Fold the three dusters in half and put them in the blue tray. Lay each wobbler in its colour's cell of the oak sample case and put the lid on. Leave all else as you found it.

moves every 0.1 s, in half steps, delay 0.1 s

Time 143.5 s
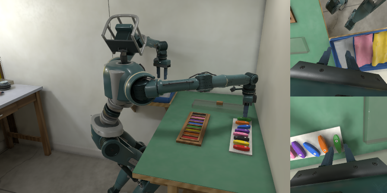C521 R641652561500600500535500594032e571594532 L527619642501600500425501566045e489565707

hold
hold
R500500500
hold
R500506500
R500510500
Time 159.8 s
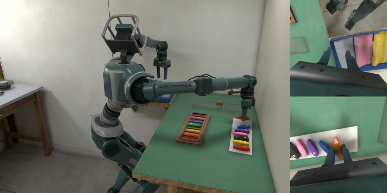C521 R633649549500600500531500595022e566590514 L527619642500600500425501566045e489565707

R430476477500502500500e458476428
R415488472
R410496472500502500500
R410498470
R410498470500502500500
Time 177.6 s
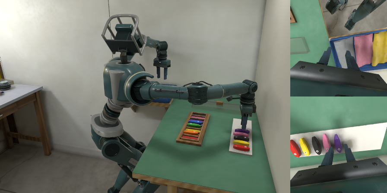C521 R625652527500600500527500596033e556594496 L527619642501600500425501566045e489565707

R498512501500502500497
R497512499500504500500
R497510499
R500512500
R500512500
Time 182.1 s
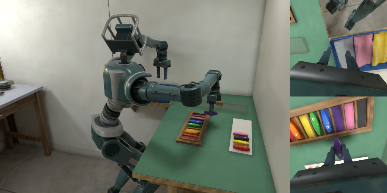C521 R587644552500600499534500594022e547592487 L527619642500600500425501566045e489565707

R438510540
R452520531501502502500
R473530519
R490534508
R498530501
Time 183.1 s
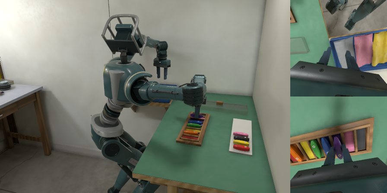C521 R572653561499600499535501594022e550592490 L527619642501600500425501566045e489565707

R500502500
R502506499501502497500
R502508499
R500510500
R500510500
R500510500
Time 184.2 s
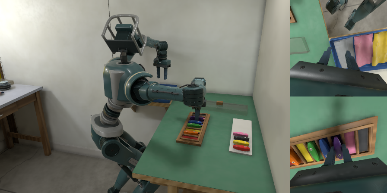C521 R572657561500600500536500593022e550593489 L527619642501600500425501566045e489565707

R500500500500500500508
hold
hold
hold
hold
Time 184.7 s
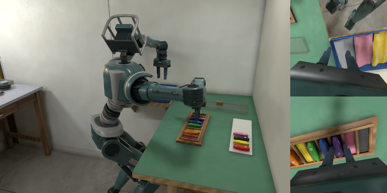C521 R572657561500600500536500593030e550593489 L527619642501600500425501566045e489565707

hold
hold
R500488500
R500478500
R502466499
R505460496
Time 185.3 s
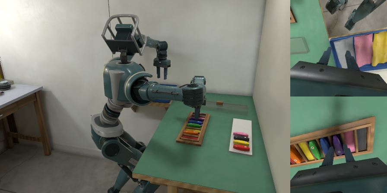C521 R572654561500600500536500593030e550593489 L527619642501600500425501566045e489565707

R521460482
R538468464
R556482449
R567494441500502500500e484504485
R572500435
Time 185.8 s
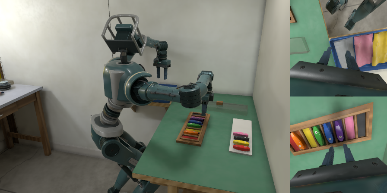C521 R584646551500600500536500593030e546593485 L527619642501600500425501566045e489565707

R572500435
R572500435
R574500434498502501500
R571500433
R572500435
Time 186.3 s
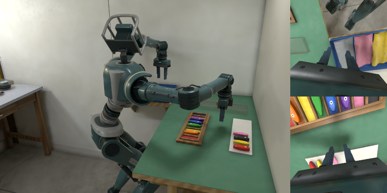C521 R602646535500600500538500593030e545594484 L527619642501600500425501566045e489565707

R572502437
R569504438500502500500e520490520
R554514450
R539522466
R520526484
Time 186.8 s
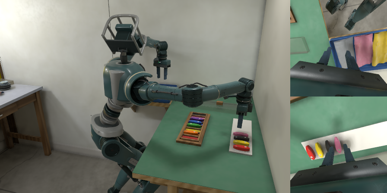C521 R618648519499600500538500592030e549593488 L527619642501600500425501566045e489565707

R507522495
hold
R500504500
R500500500
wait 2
R500504500
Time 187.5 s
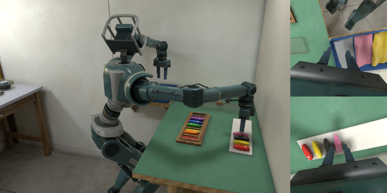C521 R620651518500600500538500592030e550594489 L527619642501600500425501566045e489565707

R500508500
R499510498
R499510498
R500510500
R500512500500498500500
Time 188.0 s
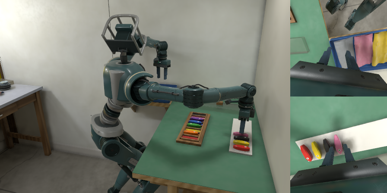C521 R620653518500600500538500592030e550595489 L527619642501600500425501566045e489565707

R500510500
R499510498
R500510500
R500510500
R500510500
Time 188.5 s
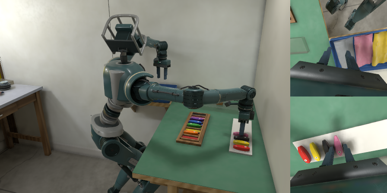C521 R620656518500600500538500593030e550596489 L527619642501600500425501566045e489565707

R500510500
R500510500
R500510500
R500510500
R500510500
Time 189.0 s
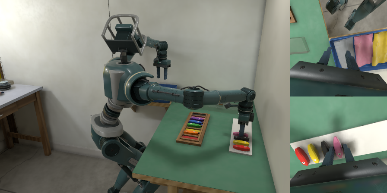C521 R620659518500600500538500593030e551596489 L527619642501600500425501566045e489565707

hold
R500502500
hold
hold
R500500500500500500497
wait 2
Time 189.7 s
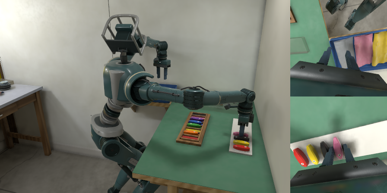C521 R620660518500600500538500593027e551597489 L527619642501600500425501566045e489565707

R500500500500500500497
hold
R500500500500500500497
hold
R500500500500500500497
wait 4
R500490500
R500478500
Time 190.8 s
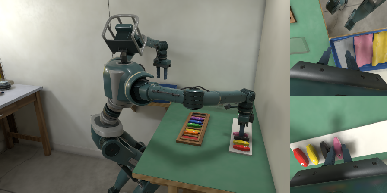C521 R620660518500600500538500593022e551597489 L527619642501600500425501566045e489565707

R500464500
R500454500
R498452505
R490456512
R472466534
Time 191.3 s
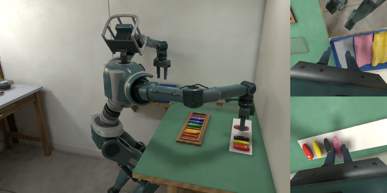C521 R620649519500600500538500593022e550595489 L527619642500600500425501566045e489565707

R455474555e485488489
R444486568
R441494571
R441500571500498500500
R441500571
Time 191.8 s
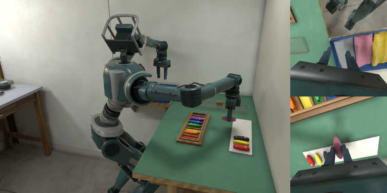C521 R606645534500600500537500593022e547593487 L527619642500600500425501566045e489565707

R440500574
R440500574e509484512
R439500572e513484517
R440498574e516484520
R440498574500498500500
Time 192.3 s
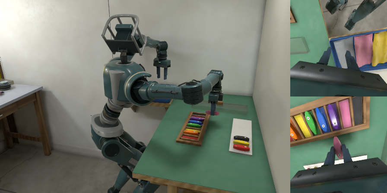C521 R588645556500600500537500593022e550590491 L527619642500600500425501566045e489566707

R443500570
R448508562
R459518550
R475530531
R490536512
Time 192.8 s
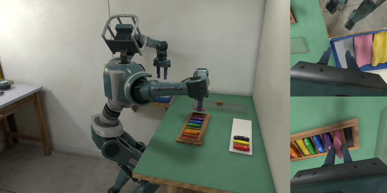C521 R576648570500600499536501593022e556587498 L527619642501600500425501566045e489565707

R498532501
R500522500
R500512500
hold
hold
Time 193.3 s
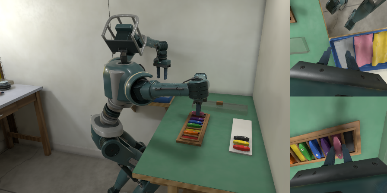C521 R576654571500600499536501593022e557589498 L527619642501600500425501566045e489565707

hold
R502500499
R502504499502498499500
R499508498
R499510498
R500510500
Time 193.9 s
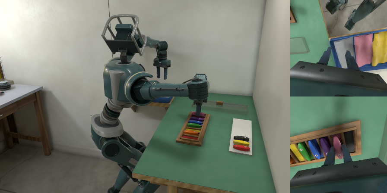C521 R576655570500600500535500594022e556590498 L527619642501600500425501566045e489566707

R500508500
R500508500
R500510500
R500508500
hold
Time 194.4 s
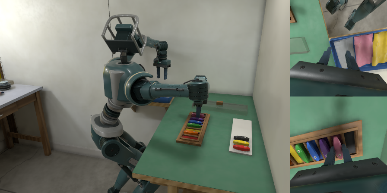C521 R576657570500600500535500594022e557591498 L527619642500600500425501566045e489566707

hold
R500500500500500500508
R500498500
hold
hold
hold
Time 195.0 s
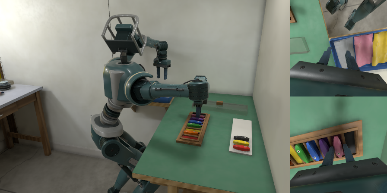C521 R576657570500600500535500594030e557591498 L527619642501600500425501566045e489565707

hold
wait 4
R500490500
R500478500
R502466499e495482498
R504458494
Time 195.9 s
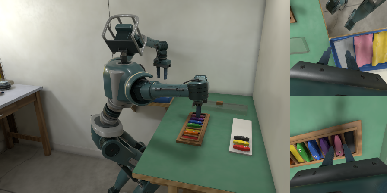C521 R576654570500600500535500594030e556589498 L527619642500600500425501566045e489565707

R517460477
R530470455
R542484435
R549494424
R553500420
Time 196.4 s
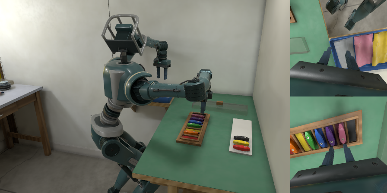C521 R582646562500600501535499594030e552590492 L527619642501600500425501566045e489565707

R553502420498502501500
R553500420
R553500418e480506482
R553500418
R553500420
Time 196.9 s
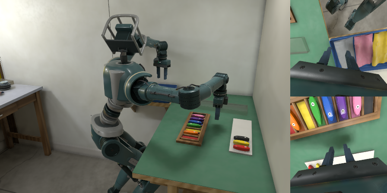C521 R598646538500600501536500593030e544594484 L527619642501600500425501566045e489565707

R553502420498502501500
R553502420
R553500420500500500500
R552502423500500500500
R541512438
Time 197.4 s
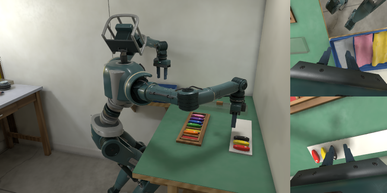C521 R611646518499600501537500593030e544595484 L527619642501600500425501566045e489565707

R529524457
R516526479
R504522494
R500512500
hold
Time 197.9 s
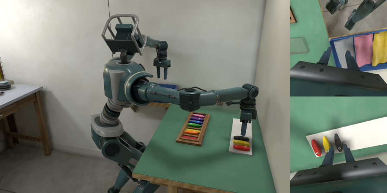C521 R618651508499600500537500593030e546596485 L527619642501600500425501566045e489565707

hold
hold
R499504503
R499508503
R498512501
R498512501500498500500
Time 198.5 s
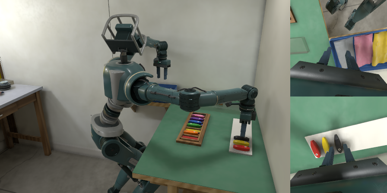C521 R618653509500600500537500593030e546597485 L527619642501600500425501566045e489565707

R498512501
R498510501
R498510501e498492501
R500512500e501492502
R501510502
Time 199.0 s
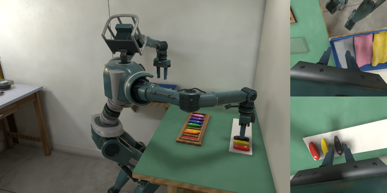C521 R617656509500600500536500593030e546597485 L527619642500600500425501566045e489566707

R500512500
R500510500
R500510500
R500512500
R500512500
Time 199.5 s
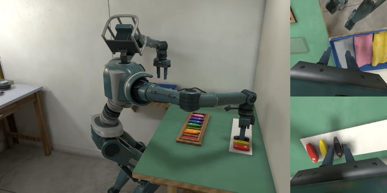C521 R617659509500600500536500593030e546597485 L527619642501600500425501566045e489566707

hold
R500502500
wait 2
R500500500500500500497
hold
R500500500500500500497
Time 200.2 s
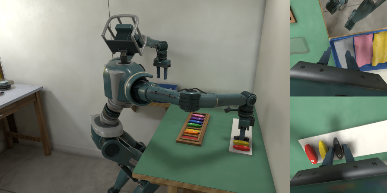C521 R617660509500600500536500593027e546597485 L527619642500600500425501566045e489566707

R500500500500500500497
hold
R500500500500500500497
hold
R500500500500500500497
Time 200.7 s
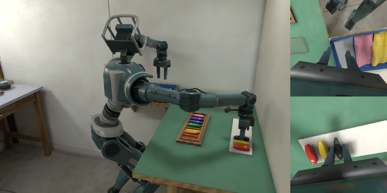C521 R617660509500600500536500593022e546597485 L527619642501600500425501566045e489566707

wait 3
R500500500500500500497
hold
hold
R500488500
R500476500
R500464500
R500456500
R498452505
